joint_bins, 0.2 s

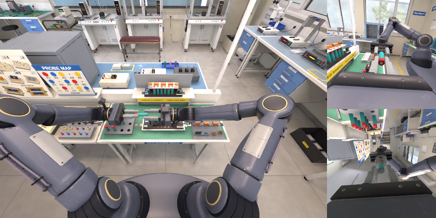R joints 26 54 45 113 67 38 -147, 415 87 216, 0 100 0, -100 0 0, 32. L joints 35 35 15 106 54 83 39, 417 137 218, -1 -100 0, -100 1 0, 17. Torso joints 536. Base. Head 0 50. Camera 50 1 696, 64 0 -77, 0 -100 0

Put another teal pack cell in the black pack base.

128 128 128 128 128 128 128 0 128 128 128 128 128 128 128 0 128 128 128 128 128 128
